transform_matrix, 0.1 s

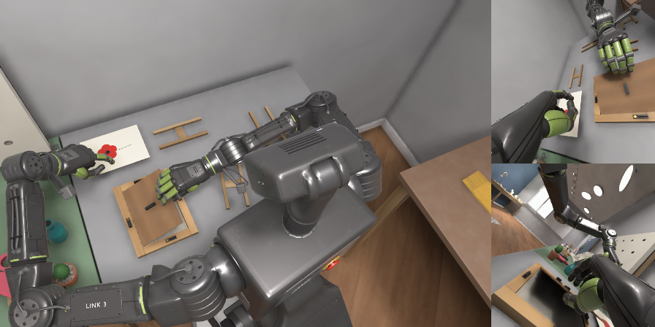R 336 133 876, 13 63 -76, 1 77 64, 22, tips 16 29 125, 21 67 125, 4 64 125, -13 63 122, -29 63 109. L 484 276 932, 2 -5 -100, -33 94 -5, 0, tips 33 -78 95, 29 -110 121, 5 -40 64, -10 -38 58, -22 -37 55. Base. Camera -121 298 1908, 36 -34 -87, -58 -81 8
right matrix: -0.991 0.014 0.130 0.336 0.093 0.769 0.632 0.133 -0.091 0.639 -0.764 0.876; gripper: 0.022; thumb: 0.016 0.029 0.125; index: 0.021 0.067 0.125; middle: 0.004 0.064 0.125; ring: -0.013 0.063 0.122; little: -0.029 0.063 0.109
left matrix: -0.945 -0.326 0.016 0.484 -0.326 0.944 -0.049 0.276 0.001 -0.051 -0.999 0.932; gripper: 0.000; thumb: 0.033 -0.078 0.095; index: 0.029 -0.110 0.121; middle: 0.005 -0.040 0.064; ring: -0.010 -0.038 0.058; little: -0.022 -0.037 0.055
base: 0.000 0.000 0.000

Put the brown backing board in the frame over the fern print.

right matrix: -0.992 0.062 0.109 0.336 0.111 0.840 0.531 0.130 -0.058 0.539 -0.840 0.864; gripper: 0.043; thumb: 0.015 0.017 0.124; index: 0.021 0.076 0.126; middle: 0.004 0.075 0.125; ring: -0.012 0.074 0.122; little: -0.028 0.076 0.110
left thumb: 0.032 -0.078 0.095; little: -0.022 -0.038 0.055
